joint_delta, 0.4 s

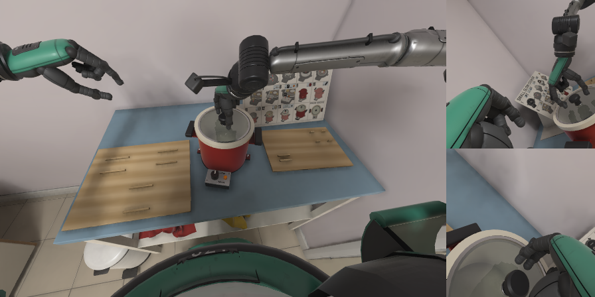R joints 112 46 -106 123 63 -69 75, 459 -76 205, 1 -1 -100, 99 15 1, 61, tips 15 9 124, 24 84 125, 7 85 125, -10 40 63, -22 40 57. L joints 32 45 2 109 107 -77 -39, 459 189 325, 21 -55 -81, -27 76 -59, 17, tips 15 -25 124, 15 -69 125, 7 -44 74, -10 -40 66, -22 -39 59. Torso joints 310. Base. Head -9 48. Camera 104 -12 509, 61 -10 -79, -16 -99 1

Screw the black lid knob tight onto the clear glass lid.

R502500502499504499497499t500501500i500500500m500501500r500500503l501499502 L500500500500500500500499t500500500i500500500m500500500r500500500l500500500 B500500500
